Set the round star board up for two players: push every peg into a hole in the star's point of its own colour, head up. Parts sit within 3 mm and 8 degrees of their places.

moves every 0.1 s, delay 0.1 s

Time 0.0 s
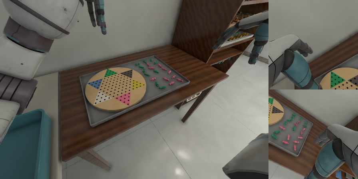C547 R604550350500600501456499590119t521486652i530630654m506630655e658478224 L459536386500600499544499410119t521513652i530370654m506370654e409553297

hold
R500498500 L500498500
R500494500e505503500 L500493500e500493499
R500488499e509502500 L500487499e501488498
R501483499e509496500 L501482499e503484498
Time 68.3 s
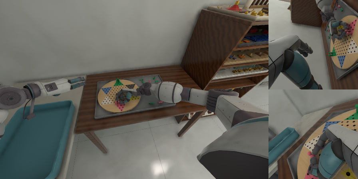C547 R469662369437542434428500569000t524543633i527571635m509556578e609604326 L407607356490566574408521469119t521514652i530370654m506370654e352598206

Rt500496500i499505500m500499505
Rt500494500i499507500m500498509
Rt500495500m500499510
Rm500500508
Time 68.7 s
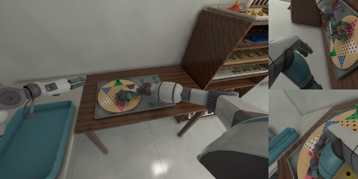C547 R469662369437542434428500569006t524539633i526577635m509554585e609604326 L407607356490566574408521469119t521514652i530370654m506370654e352598206

Rm500500506
hold
hold
R500499500
hold
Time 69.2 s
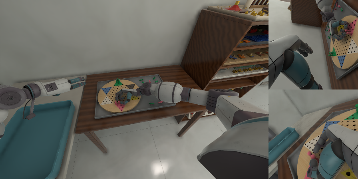C547 R469662369437542434428500569009t524537633i526579635m509554592e609604326 L407607356490566574408521469119t521514652i530370654m506370654e352598206

R501497500
R504491503
R510484509503500500500
R525481518516499497500
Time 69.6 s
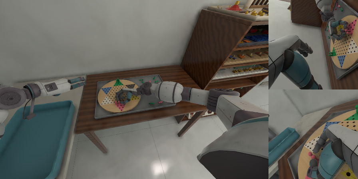C547 R470660369437542434428501569009t524537633i526579635m509554592e610603326 L407607356490566574408521469119t521514652i530370654m506370654e352598205

R540482525529498494500e531468498
R549486530532498493500e533467495
R551493530529497492500e530472492
R551498530527496491500e526476492
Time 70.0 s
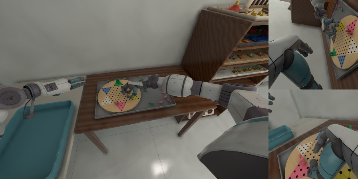C547 R485654380442566452426483565009t524537633i526579635m509554592e622591325 L407607356490566574408522469119t521514652i530370654m506370654e352598206

R551498531526495490500e523477492
R551499531525495489500e520478492
R551498531524494488500e518478493
R551499530523493487500e515480494
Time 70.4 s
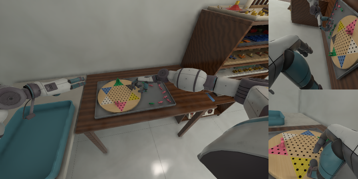C547 R505653392454585476420472552009t524537633i526579635m509554592e632581321 L407607356490566574407521469119t521514652i530370654m506370654e352598205

R551499531521493487500e513482494
R551498532520492487500e511484495
R550500531519491486500e509486496
R550500531519491484500
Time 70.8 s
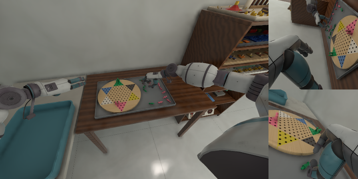C547 R531653408474596506409474532009t524537633i526579635m509554592e638574318 L407608356490566574408521469119t521514652i530370654m506370654e352598206

R550499531518490483500
R549505530519487480500
R544511527519486479500
R528517517514489484500
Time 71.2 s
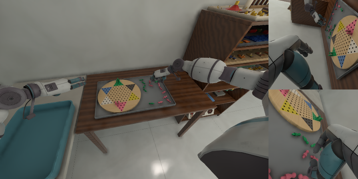C547 R551653421493596527402489514009t524537633i526579635m509554592e640570317 L407607356490566574408521469119t521514652i530370654m506370654e352598206

R512519507507494491500
R502514501
hold
hold
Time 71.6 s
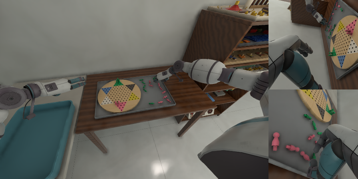C547 R562660428506590543400507500009t524537633i526579635m509554592e639572318 L407608356490566574408521469119t521514652i530370654m506370654e352598205

hold
R497510492500501500500
R496519487500502499500e502499498
R497520490
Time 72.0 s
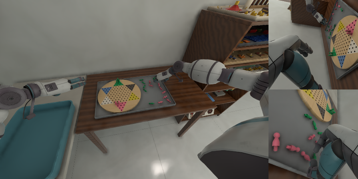C547 R561662427507590543400507501009t524537633i526579635m509554592e639572317 L407607356490566574408521469119t521514652i530370654m506370654e352598206

R498514497
R500512498
R500508500
R500504500
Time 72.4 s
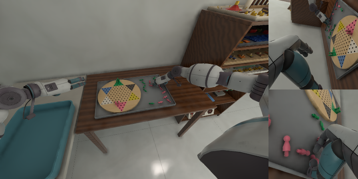C547 R560669424508590543400508502009t524537633i526579635m509554592e639573317 L407607356490566574408521469119t521514652i530370654m506370654e352598206

hold
R500503500i500501500
hold
Rt501501500
hold
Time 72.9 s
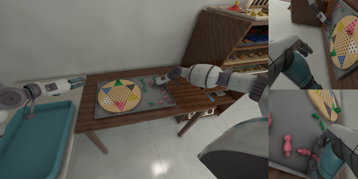C547 R561669424508590543400508502009t524537633i526578635m509554592e639574318 L407608356490566574408521469119t521514652i530370654m506370654e352598206

Rt501502500i500499501
Rt500505500i500496501
hold
Rt500504500i500496500
Rt500503500i500495500
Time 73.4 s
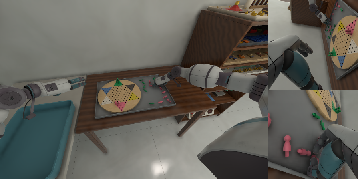C547 R560669424508590543400508502003t524541633i526576635m509554592e639574318 L407608356490566574408521469119t521514652i530370654m506370654e352598206

hold
Rt500503500i500499501
Rt501502498i501498499m500500499
R501501500m500500497
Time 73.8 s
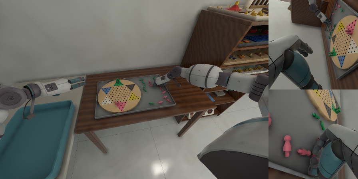C547 R560669424508590543400508502000t524543634i527572635m509554592e639574318 L407607356490566574408521469119t521514652i530370654m506370654e352598206

R501492500t501503498i501496498
R499479499500500501500m500500497
R494459497499502503500m500500497
R488447493496505505500t500504499i500496499m500500496
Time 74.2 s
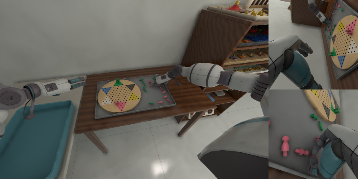C547 R560666423507590543400507502000t524544633i527572635m509554589e640572317 L407607356490566574407521469119t521514652i530370654m506370654e352598205

R474452485490509512500i500495498m500500496
R461468476484514518500t501505498m500500496e504491498
R451484471481515520500t501506497i501494497m500500496e500499501
R448494469481513520500t501507497i501493497e496506503
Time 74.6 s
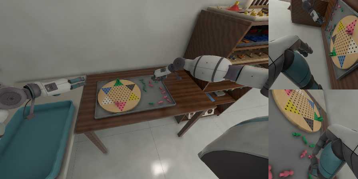C547 R549647417497595530402492516000t524544633i527572635m509554585e643565315 L407608356490566574408521469119t521514652i530370654m506370654e352598206

R446502467480512519500m500501498
R446501468479512518500t501508497
R446503466477510517500i502492496m500501499
R447501467477509517500t501509496i502491495e487519507
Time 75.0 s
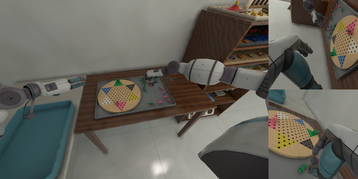C547 R525646402474596505412474539000t524544633i527572636m509555581e641569317 L407607356490566574408521469119t521514652i530370654m506370654e352598206

R447502468476509516500t501510496i502490495m500500499e485520508
R446502468475508515500e483523508
R446503467473507514500e480527508
R447503467472506514500t501511495i502489494m500501499e478529508
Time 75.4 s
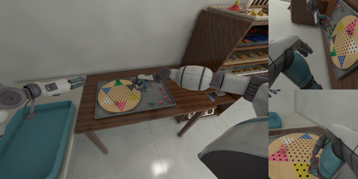C547 R504646389454586480423472558000t524544634i527572636m509555581e635578320 L407607356490566574408521469119t521514652i530370654m506370654e352598206

R450504469468505514500e475533506
R455507473466504513500
R470509482473503510500
R485513490483502506500
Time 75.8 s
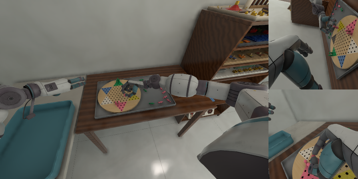C547 R479646373434554448434490574000t524544634i527572636m509556580e624591323 L407607356490566574408521469119t521514652i530370654m506370654e352598206

R495508497492501503500
R499504499t501507496i501492495m500500499
R500501500t501505498i501494497
hold
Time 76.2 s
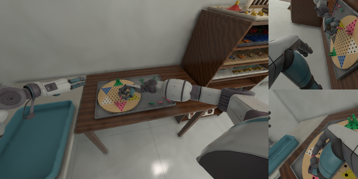C547 R475649370430541441435499576000t524544634i527572636m509556579e620598322 L407607356490566574408521469119t521514652i530370654m506370654e352598206

hold
hold
R502508500498500497500
R503516499496500495500
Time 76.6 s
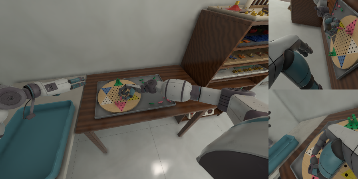C547 R475649370430542442435499576000t524544634i527571636m509556579e620598322 L407607356490566574408521469119t521514652i530370654m506370654e352598206

R502518499497500496500
R500516499
R500511500
R500506500
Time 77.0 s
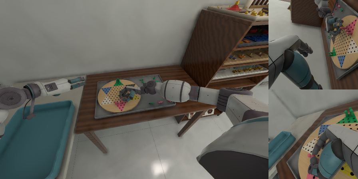C547 R476655370432542440435505576000t524544634i527571636m509556579e619599323 L407607356490566574408521469119t521514652i530370654m506370654e352598205

hold
hold
hold
R500500501
hold
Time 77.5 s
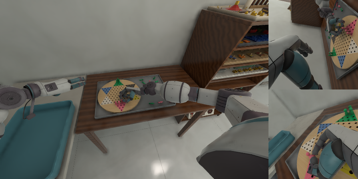C547 R475658370432543440435505576000t524544634i527571636m509556579e618600322 L407607356490566574408521469119t521514652i530370654m506370654e352598206

R500502501
R500503500
R500503500e499498502
R500502500e499498502
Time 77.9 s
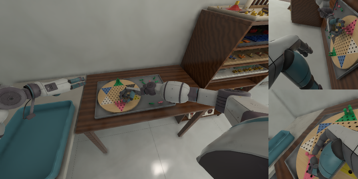C547 R476658370432543440435505576000t524544634i527571636m509556579e618600322 L407607356490566574408521469119t521514652i530370654m506370654e352598206

hold
hold
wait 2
R500502500
R500504500
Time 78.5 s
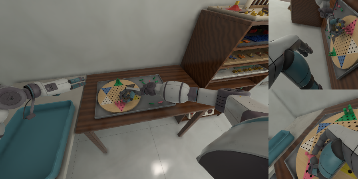C547 R476659370432543440435505576000t524544634i527571636m509556579e618600323 L407608356490566574408521469119t521514652i530370654m506370654e352598206

R500505499
R500505500
hold
hold
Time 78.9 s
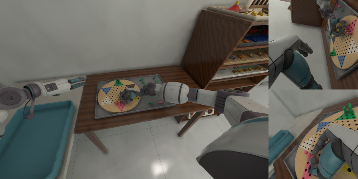C547 R476661370432543440435505576000t524544634i527571636m509556579e617601322 L407608356490566574408521469119t521514652i530370654m506370654e352598206

hold
Rt500502499i500497499
Rt501500500i500499500
R500501500t500499500i500501500
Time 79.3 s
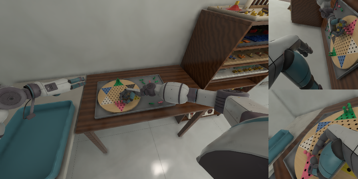C547 R476661370432543440435505576000t524544634i527571636m509556579e617601322 L407608356490566574408521469119t521514652i530370654m506370654e352598206

Rt500499500
Rt500498500i500502500
Rt500496500i500505500m500499506
Rt500494499i499507499m500500507
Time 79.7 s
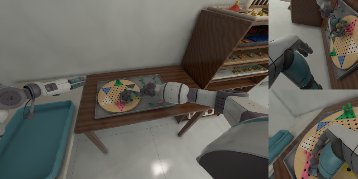C547 R476661370432543440435505576002t525542634i527573636m509556579e617601322 L407608356490566574408521469119t521514652i530370654m506370654e352598206

Rt500496499m500500507
Rm500500507
Rm500499506
R500499500m499499505
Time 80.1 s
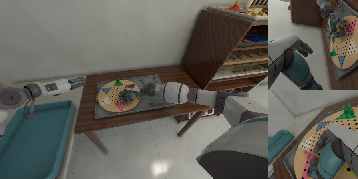C547 R476661370432543440435505576009t525538633i526579635m509555588e617601322 L407608356490566574408521469119t521514652i530370654m506370654e352598206

hold
R500499500m500500502
R500499500
R502495502
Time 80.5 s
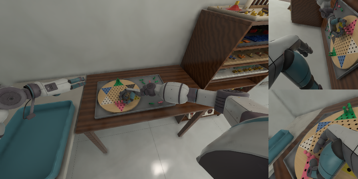C547 R476661370432543440435505576009t524538633i526579635m508555592e617601322 L407608356490566574408521469119t521514652i530370654m506370654e352598206

R505488505
R514483515506498498500
R525481528514494496500
R535485538518492494500e507479508
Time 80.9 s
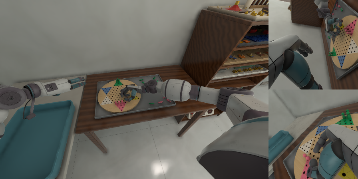C547 R478657373434546441435503576009t524538633i526579635m509555593e619598323 L407608356490566574408521469119t521514652i530370654m506370654e352598206

R538493542517492494500e503482509
R539498544514493494500e500487508
R539499544513494494500e497491508
R539499544511494494500e495491508
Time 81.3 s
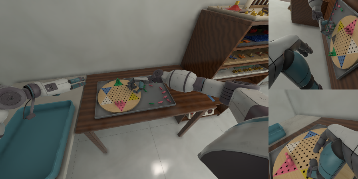C547 R495653390444565448427491567009t525538633i526579635m509555593e621590326 L407607356490566574408521469119t521514652i530370654m506370654e352598206

R539499543510495493500
R539499543508496493500
R540500544507497494500
R539503543506498493500e485494514
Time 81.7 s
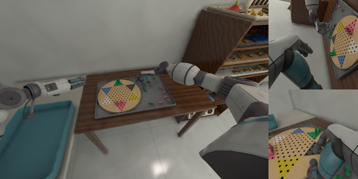C547 R512653409454576454421489560009t524538633i526579635m509555593e618588330 L407607356490566574408521469119t521514652i530370654m506370654e352598206

R537508541504499492500e481493516
R528514532503499492500
R515520517502500495500
R503518505
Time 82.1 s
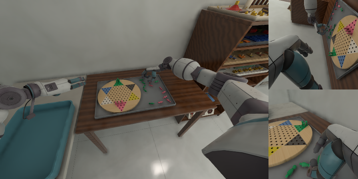C547 R528657426463583458419493558009t524538633i526579635m509555593e610586336 L407607356490566574408521468119t521514652i530370654m506370654e352598206

R500509500
hold
hold
hold
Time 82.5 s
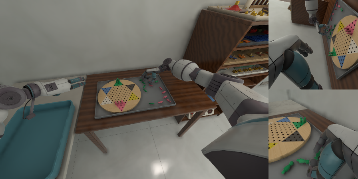C547 R530661427464584459419494558009t525538633i526579635m509555593e608588336 L407607356490566574408521469119t521514652i530370654m506370654e352598206

R493510491500501499500
R488520483500502499500
R491521485500502500500
R497514495
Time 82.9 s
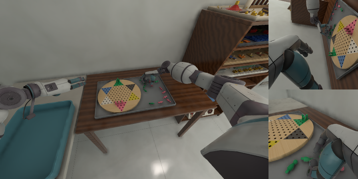C547 R527666424465584460420495559009t525538633i526579635m509555593e610589334 L407608356490566574408521469119t521514652i530370654m506370654e352598205

R500510500
R500508500
R500506500
hold
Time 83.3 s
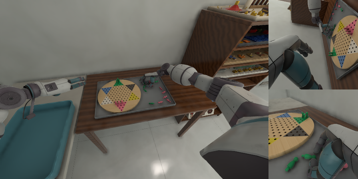C547 R526670423464585461420493560009t525538633i526579635m509554593e609592334 L407607356490566574408521469119t521514652i530370654m506370654e352598206

R500506499499500499500
hold
hold
R499506499m500500501
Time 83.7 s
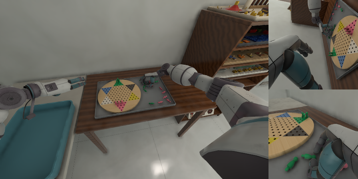C547 R526670423464585462420493560009t525538633i526579635m509554593e609592334 L407607356490566574408521469119t521514652i530370654m506370654e352598206

R499507498498499499500
R499508498
R500509499
hold
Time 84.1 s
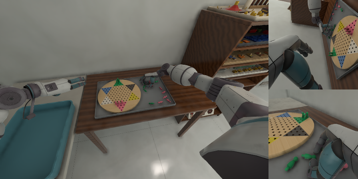C547 R526670424464585462420493560009t525538633i526579635m508554593e609592334 L407607356490566574408521469119t521514652i530370654m506370654e352598206

hold
R499509498
Rt499503500i500497500
Rt499504500i500496500
R499509498497499499500t500504500i501496500
Rt500503500i500495500
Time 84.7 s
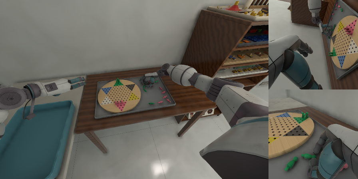C547 R526670424464585463420492560006t524540633i526577635m508554593e609592334 L407607356490566574408521469119t521514652i530370654m506370654e352598206

Rt500502500i500496500
Rt500502500i500496500
Rt500503500i500495500
Rt500503500
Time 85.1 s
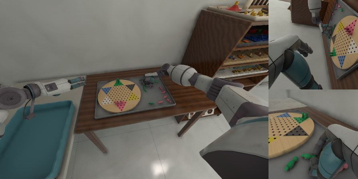C547 R526670424463585463420492559000t524543633i527572635m508554593e609593334 L407607356490566574408521469119t521514652i530370654m506370654e352598206

Rt500501499i500499499m500501500
Rt501503498i501497498m500500497
R499503498t501505498i501495498m500500496
R499492498i501494498m500500496e502491503
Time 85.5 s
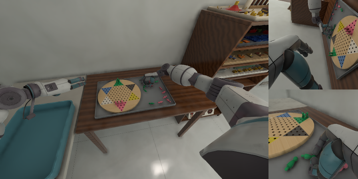C547 R526670424463585463420492560000t524543633i527571635m508554592e609593334 L407607356490566574408521469119t521514652i530370654m506370654e352598206

R498472499498500499500t501506498i501494497m500500496e511482503
R497449501499502500500t501507497i501493496m500500496e519474501
R487443500502506501500m500500496e524474496
R472447500507511503500t501508496i501492496m501500496e525477493
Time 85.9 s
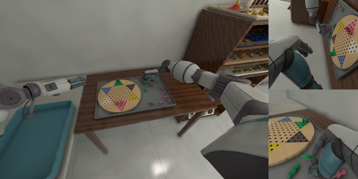C547 R525659422464585461421494560000t524543633i527571636m508555587e614586333 L407607356490566574408521469119t521514652i530370654m506370654e352598205

R455465500514512503500t501509496m500500496e516485495
R442484501521508501500e503493500
R439496500524503498500t501510496i502491495m500501498
R445500499524500496500t501510495i502490494m500501498
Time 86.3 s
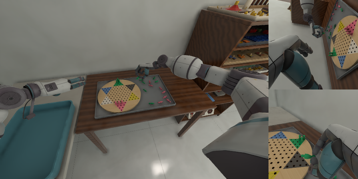C547 R511643424458588480430482569000t524543633i527571636m509555582e620579333 L406607356490566575407521469119t521514652i530370654m506370654e352598206

R452498500524498495500t501511495e484491514
R460499499523497493500
R464499498521496492500
R463501498521494491500i502489494m500500499e479527502
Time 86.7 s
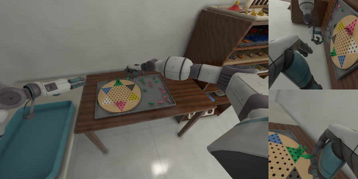C547 R487642426466593514426464557000t524544634i527571636m509556580e614576338 L407607356490566574408521469119t521514652i530370654m506370654e352598206

R459500500525492488500t502510496i502490495m500500498e472545497
R457501500528491485500t502511495i502489494e467548496
R456501500532490481500e463536500
R458503499535488477500
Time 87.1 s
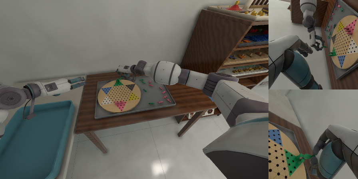C547 R470642426478588543414462534000t524544634i527571636m509556579e602590338 L407607356490566574408521469119t521514652i530370654m506370654e352598205

R465503499536486475500
R475506498533485476500
R486508499524488482500
R494510499514493489500
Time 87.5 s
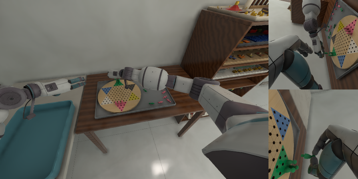C547 R456642428492561579401485501000t524544634i527571636m509556578e590597340 L407608356490566574408521468119t521514652i530370654m506370654e352598206

R498508499506497494500t501510495i502490494
R500504500t500506497i501493496
Rt500505498i501494497
hold
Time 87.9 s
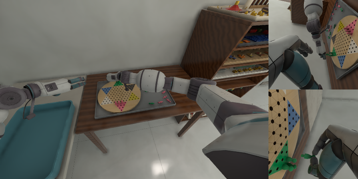C547 R454644428493551586400497494000t524544634i527571636m509556578e587598341 L407608356490566574408521469119t521514652i530370654m506370654e352598206

hold
R501511500499500505500
R502522499499500509500
R502527499t501506497
